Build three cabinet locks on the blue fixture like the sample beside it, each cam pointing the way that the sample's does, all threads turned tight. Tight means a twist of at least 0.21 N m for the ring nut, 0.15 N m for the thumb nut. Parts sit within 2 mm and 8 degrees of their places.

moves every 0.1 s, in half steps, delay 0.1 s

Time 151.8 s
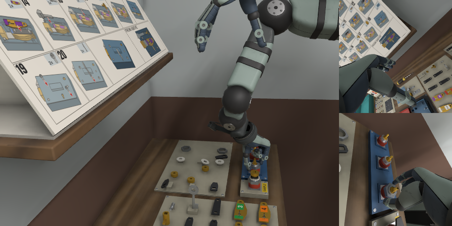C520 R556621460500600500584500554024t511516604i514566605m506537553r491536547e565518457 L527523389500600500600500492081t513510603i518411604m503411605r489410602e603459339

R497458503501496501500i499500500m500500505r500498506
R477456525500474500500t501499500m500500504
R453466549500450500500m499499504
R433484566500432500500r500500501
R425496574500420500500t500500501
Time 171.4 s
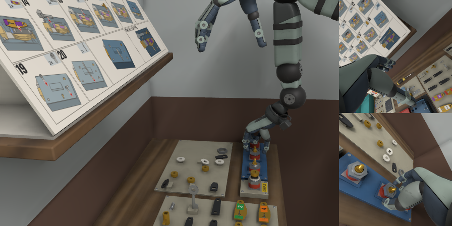C520 R562619481501600500409501542025t512514604i512565606m505536562r491534555e579502478 L527523389500600500600500492081t513510603i518411604m503411605r489410602e602459339

R499498496499434501500
R497498497499426501500
R497498497499412501500
R500498497500400503500t500503500i500496500
R503498497501396501500t500505500i500494500
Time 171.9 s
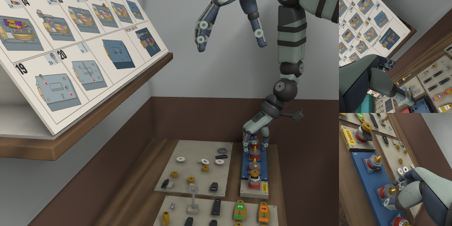C520 R561619480500600500402500482025t512514604i512565606m505536562r491534555e587505489 L527523389500600500600500492081t513510603i518411604m503411605r489410602e602460339

R503498497500416500500i500494500
R503498497499456499500t500504500i500495500
Rt500504500
Rt500502500i500495499
Rt501509498i502488497m500500498r500500498
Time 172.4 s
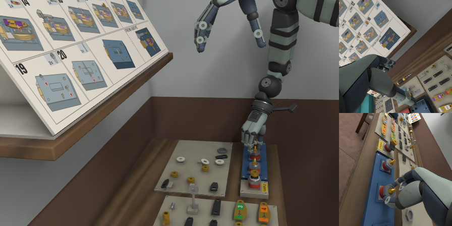C520 R561618480500600500429500430017t512519604i512560606m505536562r491534555e585507488 L527523389500600500600500492081t513510603i518411604m503411605r489410602e602459339

R503498497500520500500t502515496i503481494m500500497
R501500499500562500500t502516495i503481494r500500497
R503502497500592500500t502518495i503480494m500500497
R504500496501602501500m500500497r500500498
R503500497503594500500r500500498
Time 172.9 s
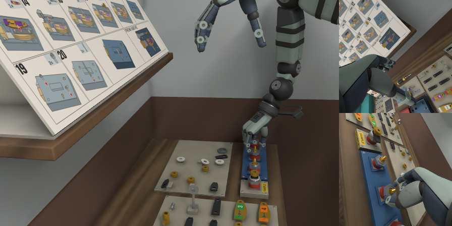C520 R561619480500600500404500472014t511521604i513558605m505536559r491534552e587506489 L527523389500600500600500492081t513510603i518411604m503411605r489410602e603459339

R503502497501580499500m500500497r500500498
R503502497500568500500
R504502496500564500500t504516496i501481494m500500497r500501498
R504502496500558500500
R504502496500554500500t505515496i502482495m500501498r500501498
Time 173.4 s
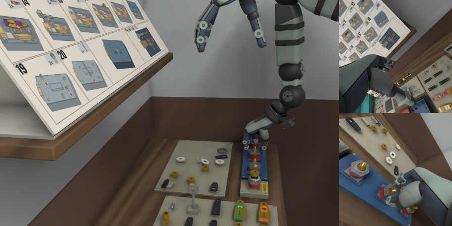C520 R561619480500600500409500542014t511521604i512558605m505536555r491534550e582503482 L527523389500600500600500492081t513510603i518411604m503411605r489410602e602459339

R504500496500552497500t504514497i503484496r500501498
R504500496500556497500t504513497
R503502497500564500500t503511498i502485496m500501499
R501500496500570500500t502509498i501486496r500501499
R501500496501578499500t502508498i501487497
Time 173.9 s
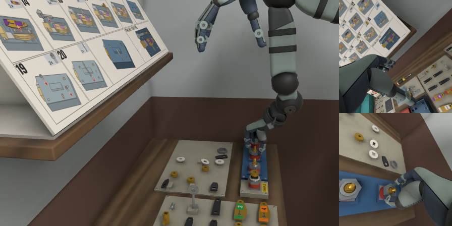C520 R561619481499600499443500582015t513521604i513559606m505538553r491536547e571504465 L527523389500600500600500492081t513510603i518411604m503411605r489410602e603459339

R501502496501592499500i501488497
R501502496501602499500
R501502496500606500500t502511498i502487497
R501500496499606499500t502513497i502484496
R501500496499606499500t502514496i503483495
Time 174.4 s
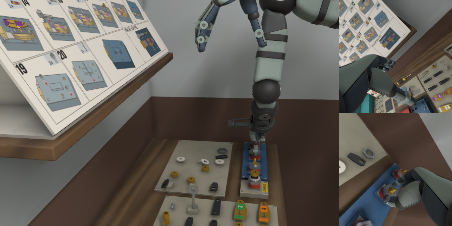C520 R561619480499600501528500596016t513520604i512558606m505538552r491536547e568508458 L527523389500600500600500492081t513510603i518411604m503411605r489410602e603459339

R501502496499606499500t501514497i502484496
R501502496500604500500t501512497i502485496
R500500497500604500500
R500500497499604499500t501511497i502486496
R500502497499602501500t501511498i502487497
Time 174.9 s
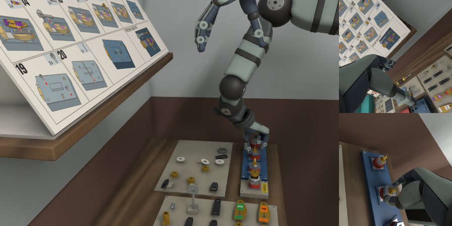C520 R561619480500600501596500529015t513520604i512558605m505538552r491536547e569515468 L527523389500600500600500492081t513510603i518411604m503411605r489410602e603459339

R500502497499604501500t501510498
R501500499500586500500t500506499i501493499
R501498499500546500500t500501500i500499500
R500498497500496500500t501500500i500501500
R501500496499442501500t501499500
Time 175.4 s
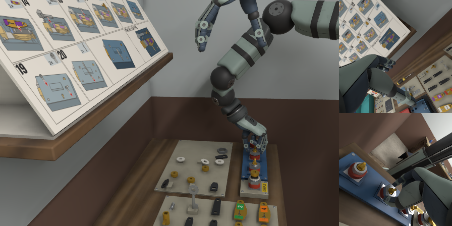C520 R561619480500600500593500463017t512519604i512559606m505538552r491536547e577521483 L527523389500600500600500492081t513510603i518411604m503411605r489410602e603459339

R501500496499408501500i500501500
R501498496500396500500t500499500
R503496497500396500500t500495500i500504500
R503496500500396500500t499494500i501505499m500499504r500499504
R503498500501396501500t499495500i501505499m500498506r500498505
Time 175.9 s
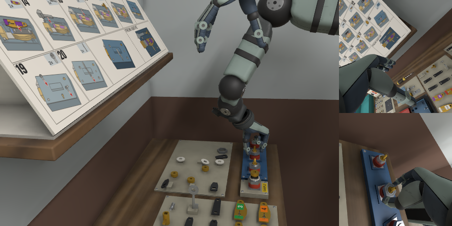C520 R561619480500600500588500547022t514516604i512563606m505538552r491536547e569515468 L527523389500600500600500492081t513510603i518411604m503411605r489410602e603459339

R501498499501396501500t499499500i500502499m500499507r500498505
R501498499500398500500m500500506r500499505
R501498499500398500500i500499500
R501498499501396501500m500500503r500500503
R501498499500396503500
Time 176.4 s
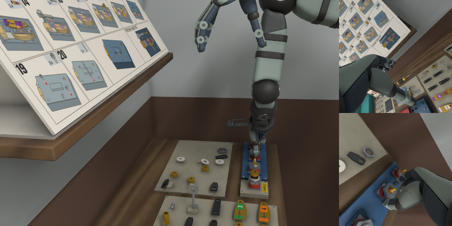C520 R561619480501600500510500599025t513514604i512566605m505537561r491534554e568507457 L527523389500600500600500492081t513510603i518411604m503411605r489410602e603459339

R501498499499402501500
R501498499499414501500
R501500499500422500500i500499500e518488544
R500500500500432500500
R500498500501440501500
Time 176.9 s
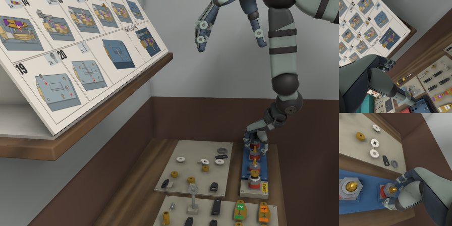C520 R562620480501600500433501574025t513514604i512565605m505536562r491534555e570504462 L527523389500600500600500492081t513510603i518411604m503411605r489410602e603459339

R501498499501444501500
R503498497500446500500
R500498497499444499500
R500498497499438501500
R497496497499434501500
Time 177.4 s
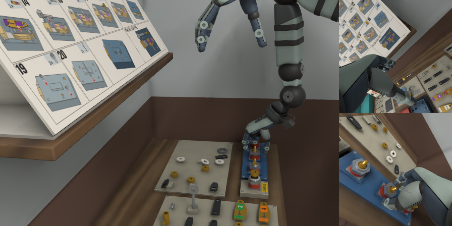C520 R562619480501600500407501536024t513514604i512564605m505536562r491534555e580503480 L527523389500600500600500492081t513510603i518411604m503411605r489410602e602459339

R500498497499424501500
R500498497499410501500
R500498497499398501500t500503500i500497500
R500498497500396500500t500505500i500496500
R503498497500420500500i500496500
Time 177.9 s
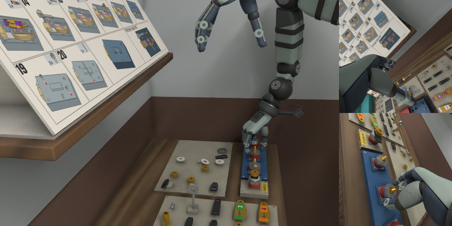C520 R561619481500600500412500452023t513515604i513563605m505536562r491534555e585506488 L527523389500600500600500492081t513510603i518411604m503411605r489410602e602459339

R503498497500462500500t500504500i500496500
Rt500504500i500496500
Rt500502500i500498500
Rt500507499i501493499m500500498r500500499
R503498497500524500500t501514496i502486496m500500497r500500497
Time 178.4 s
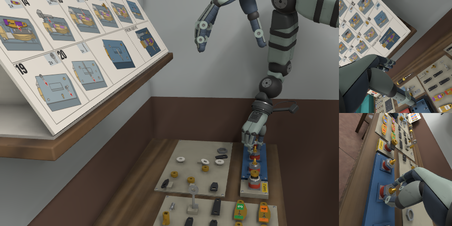C520 R561619480500600500429500430017t513520605i512560605m505536562r491534555e584508487 L527523389500600500600500492081t513510603i518411604m503411605r489410602e603459339

R501500496500564500500t502516495i503483495
R501500496500592500500m500500497
R503500497500602500500t503518495i502483495m500500497r500500498
R503500497500594500500r500500498
R503500497503578500500m500500497r500500498
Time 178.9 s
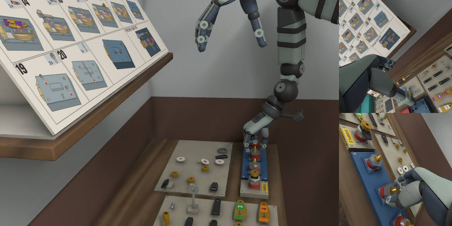C520 R561619480500600499400500492014t511521604i513558605m506537558r491534552e586505488 L527522389500600500600500492081t513510603i518411604m503411605r489410602e602459339

R503500497501570499500
R504500496500564500500t504517495m500500497r500501498
R504500496500556500500
R504500496500554500500
R503500497501552499500m500501499r500501498
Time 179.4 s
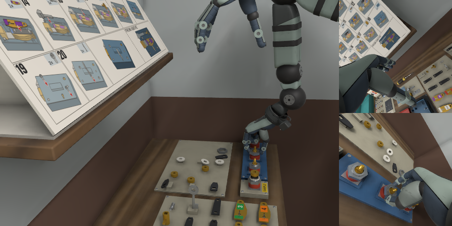C520 R561620480500600499414500551014t512522604i513559605m506537554r491535549e578502477 L527523389500600500600500492081t513510603i518411604m503411605r489410602e602459339

R503500497501556499500
R503500497500564500500
R503500497500570500500
R503500497501580499500
R501500496501594499500
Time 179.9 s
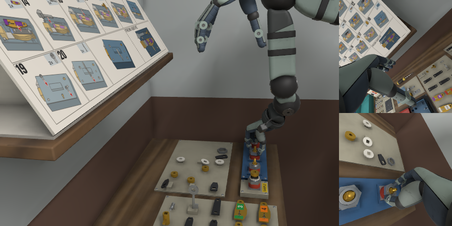C520 R561620480499600499457500590014t513522604i513559605m506538553r491536547e569505461 L527523389500600500600500492081t513510603i518411604m503411605r489410602e603459339

R501500496501604499500
R501500499501606499500
R501500499499606499500
R501500499499604499500
R501500499500602500500
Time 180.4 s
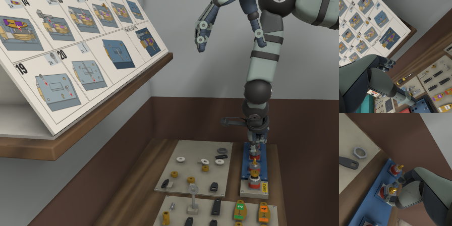C520 R561620480500600500549500587014t513522604i513559605m506538553r491536547e568509459 L527523389500600500600500492081t513510603i518411604m503411605r489410602e603459339

R503500497500604500500
R503500497500604500500
R501500499500604500500
R501500499500602500500
R503500497500602500500
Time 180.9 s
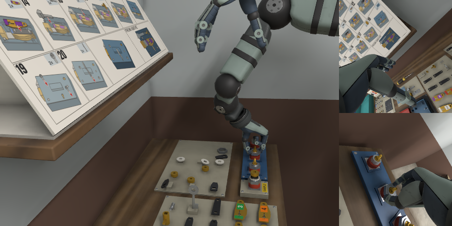C520 R561620480500600501600500508014t514522604i513559605m506538553r491536547e570517471 L527523389500600500600500492081t513510603i518411604m503411605r489410602e603459339

R503500497500580500500t501509498i501491498
R503498500500542500500t499500500i500501500
R503498497500490500500t500499500
R503498494500436500500i500501500
R501498496500404500500t501500500
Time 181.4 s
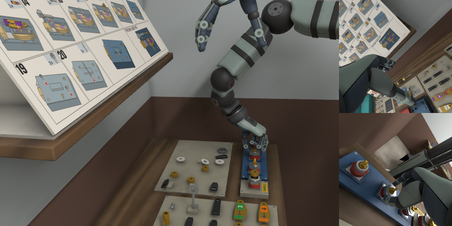C520 R561620480500600500596500473017t513520604i513560605m506538553r491536547e576521481 L527522389500600500600500492081t513510603i518411604m503411605r489410602e603459339

R501498496500396500500t500499500i500501500
R504498499500396500500t499497500i500504500
R503498500499396501500t499497500
R503496500500396500500
R501498499501396501500t499498500m500499503r500499503
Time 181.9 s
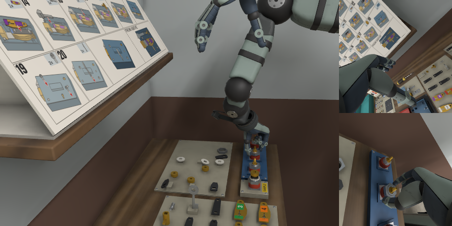C520 R561620480500600499576500565022t514517604i513564605m506538553r491536547e568513464 L527523389500600500600500492081t513510603i518411604m503411605r489410602e603459339

R501498499501396501500t499498500i500499500m500499506r500498505
R501498499500398500500i500499500m500499506r500498506
R501498499500398500500m500500505e501488493
R501498499499396501500m500500504r500500503
R501498499499402501500
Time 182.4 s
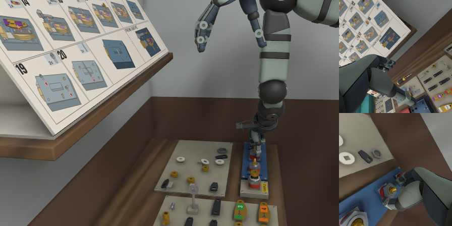C520 R561620480501600500488500599023t513515604i513564605m506536560r491534553e568507456 L527523389500600500600500492081t513510603i518411604m503411605r489410602e603459339

R501498499500416503500i500501500r500500502e510492524
R501498499500424503500e517488537
R501498499500432500500
R501498499500440500500
R501498499500446500500
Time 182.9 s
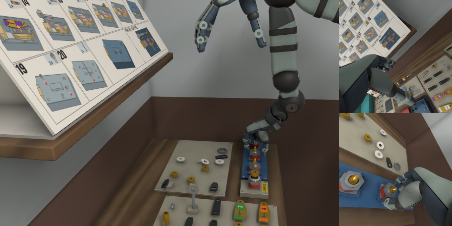C520 R562620480501600500428501570024t513514604i512565605m506536562r491534556e572504465 L527523389500600500600500492081t513510603i518411604m503411605r489410602e603460339

R501498499500446500500i500499500
R500498497500442500500
R499498499499438501500
R499498499499434501500
R500498497499422501500
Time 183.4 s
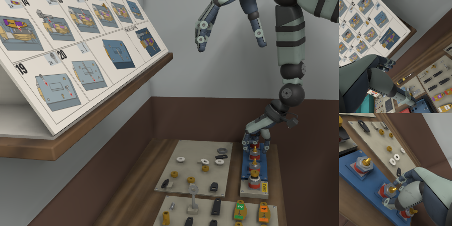C520 R562619481501600500402501518024t513514604i512564605m506536562r491534556e582504483 L527523389500600500600500492081t513510603i518411604m503411605r489410602e603460339

R499498496499408501500
R500498497500398503500t500504500i500497500
R503498497501396501500t500505500i500496500
R503498497500424500500i500496500
R503498497499466499500t500504500i500496500
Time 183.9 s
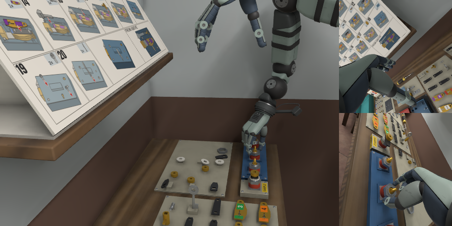C520 R561619481499600501423500436019t513518604i513562605m506536562r491534556e584508487 L527523389500600500600500492081t513510603i518411604m503411605r489410602e602460339

Rt500503500i500496500
R503498497500500500500t500503499r500500499
Rt501510498i502490498m500500498r500500498
R501500496500528500500t502516495i503483495m500500497
R501500496500568500500r500500497
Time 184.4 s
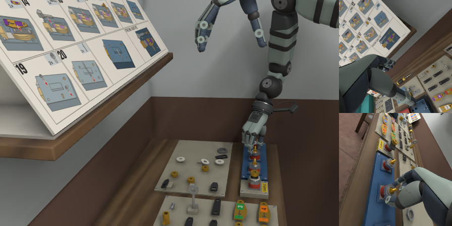C520 R561619480500600500427500432015t513521604i513559605m506536561r491534554e583509487 L527523389500600500600500492081t513510603i518411604m503411605r489410602e603459339

R503500497500594500500t502517495i502482495m500500497
R503500497500602500500i501483495m500500497r500500498
R503500497501594499500r500500498
R503500497501578499500m500500497r500500498
R503500497503568500500
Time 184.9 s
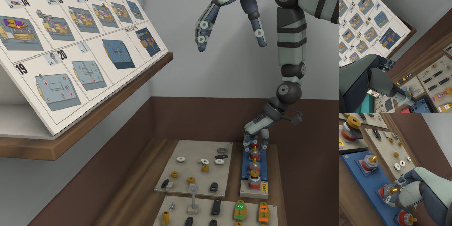C520 R561620480500600499400500502014t512521604i512559605m506536557r491534552e584505486 L527522389500600500600500492081t513510603i518411604m503411605r489410602e602460339

R503500497501562501500m500500497r500501498
R504500499500558500500
R504500496500554500500
R504500496500552500500t503517495m500501499r500501498
R503500497501558499500
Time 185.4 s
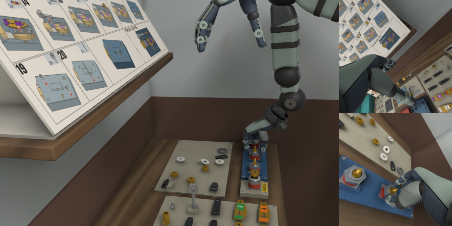C520 R561620480500600500420500560014t512522604i512559605m506536554r491535549e575503472 L527523389500600500600500492081t513510603i518411604m503411605r489410602e603460339

R503500497501568499500
R503500497501574499500
R503500497500584500500
R503500497500596500500
R503500497501602499500
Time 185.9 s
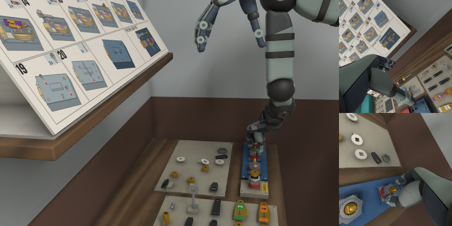C520 R561620480499600500477500597014t513522604i512559605m506537553r491536547e568506458 L527523389500600500600500492081t513510603i518411604m503411605r489410602e603460339

R503500497500606497500
R503500497499606499500
R503500497500604500500
R503500497500602500500
R503500497499602499500
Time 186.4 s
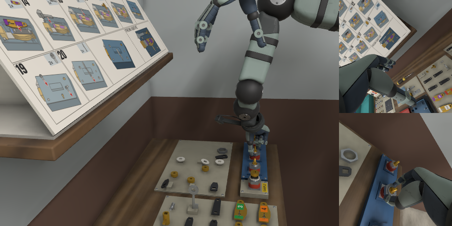C520 R561620480499600501568500573014t514522604i512559605m506537553r491536547e568510460 L527523389500600500600500492081t513510603i518411604m503411605r489410602e603459339

R503500497499604499500
R503500497500604500500
R503500497500604500500
R503500497500602500500t500515497i503484496r500501500
R503500497500572500500t500507499i501493499
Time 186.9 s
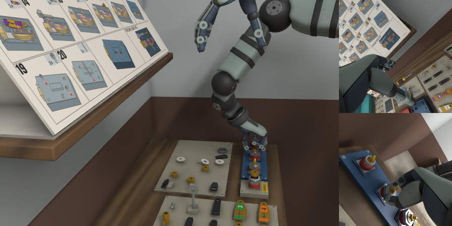C520 R561620480500600500600500494014t514522604i512559605m506537553r491536547e572519475 L527523389500600500600500492081t513510603i518411604m503411605r489410602e603459339

R503498497500530500500t500501500i500501500r500499500
R503498497500478500500t501500500r500499500
R501500496500428500500t501500500i500501500
R501500496500400500500t501500500i500501500
R503496497500394500500t500499499i500502500
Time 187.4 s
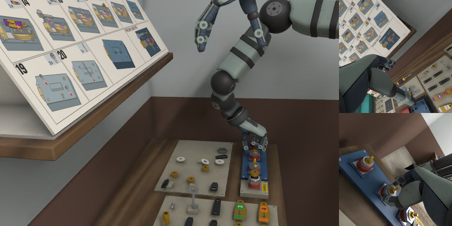C520 R561620480500600500600500496017t514519604i512561605m506537553r491535547e573520477 L527523389500600500600500492081t513510603i518411604m503411605r489410602e603459339

R504496499500396500500t500496499i500504500
R504498499499396501500t499496499
R503498500500396503500
R501498499501396501500t499498501i500500499m500499504r500499503
R500498497500396500500i500499500m500499506r500499504
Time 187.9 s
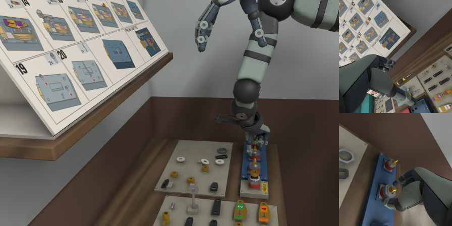C520 R561620480500600500558500581024t514515603i512565605m506537553r491535547e568511461 L527522389500600500600500492081t513510603i518411604m503411605r489410602e603459339

R501498499500398500500t498499501m500499507r500498505
R503498500501398501500t499500500m500500505r500499505
R501498499500396503500t499500500m500500503r500500504
R501498499499404501500m500500502
R501498499500418500500
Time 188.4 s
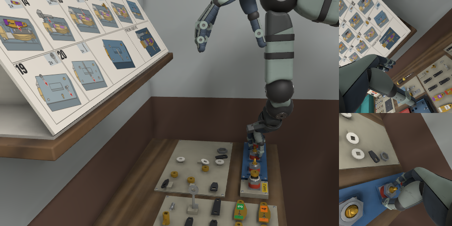C520 R562620480500600500466500594024t513514604i512564605m506536561r491534554e567506455 L527523389500600500600500492081t513510603i518411604m503411605r489410602e603460339

R500498500500426500500i501501500r500500501e519488548
R500498500499434501500
R501498499500442503500
R501498499501446501500
R501498499500446500500
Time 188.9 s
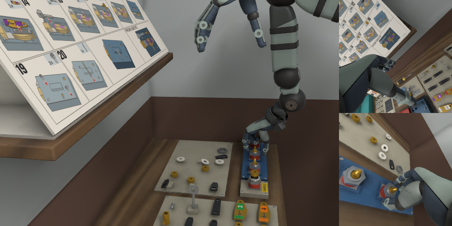C520 R562620480500600500417500556024t513514604i513565605m506536562r491534555e574503470 L527523389500600500600500492081t513510603i518411604m503411605r489410602e602459339

R500498497500442500500
R499498496500436500500
R499498496499432501500
R500498497499420501500
R500498497499406501500t500501500
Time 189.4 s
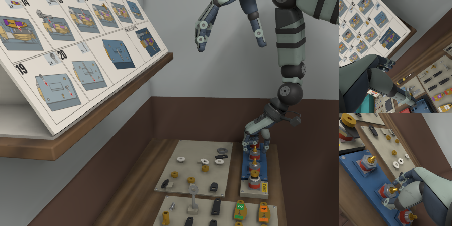C520 R562620480500600500400500501024t513514604i513565605m506536562r491534555e582505484 L527523389500600500600500492081t513510603i518411604m503411605r489410602e602459339

R500498497499398501500t500505500i500496500
R500498497500398500500
R503498497500430500500t500505500i500496500
Rt500504500i500496500
R503498497500496500500i500496500
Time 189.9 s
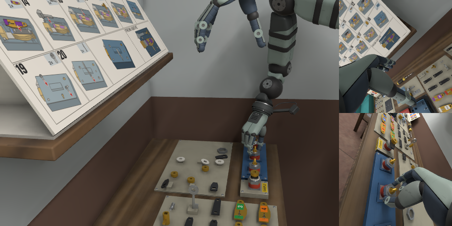C520 R561619480500600500428500430017t513519605i513561605m506536562r491534555e582509486 L526523389500600500600500492081t513510603i518411604m503411605r489410602e602459339

Rt500505499i500495499
R503498497500504500500t501511497i501489497m500500498r500500498
R501500499500536500500t501518495i502483495m500500497
R500500497500576500500r500500497
R501500496500598500500t502518495i502483495m500500497
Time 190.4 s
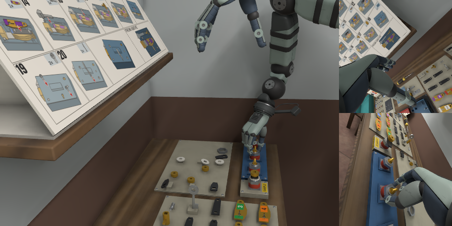C520 R561620480500600500416500445014t513521604i513558605m506536560r491534554e582509486 L527523389500600500600500492081t513510603i518411604m503411605r489410602e602459339

R503500497500600500500m500500497r500500498
R501500499501590499500r500500498
R501500499501574499500m500500497r500500498
R503500497503566500500
R503500497501562501500m500500497r500501498
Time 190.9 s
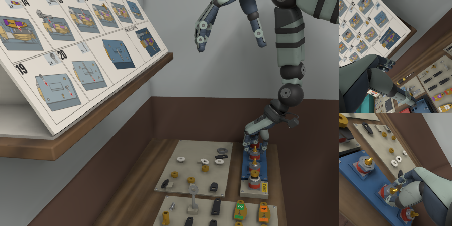C520 R561620480500600500403501524014t512521604i513558605m506536556r491534551e581505483 L527523389500600500600500492081t513510603i518411604m503411605r489410602e602459339

R503500497500556500500
R504500499500552500500
R504500499500554500500m500501499r500501498
R503500497499560499500
R503500497501568499500
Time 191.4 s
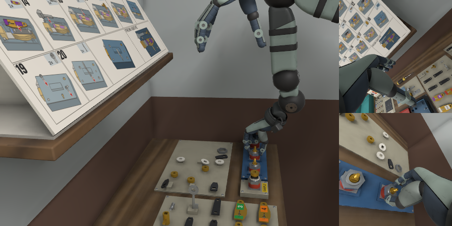C520 R561620480500600499428500569014t512522604i513559605m506537553r491535548e572504467 L527523389500600500600500492081t513510603i518411604m503411605r489410602e602459339

R503500497501576499500
R503500497501588499500
R504502499500600500500
R504500499500604500500
R503500497499606499500
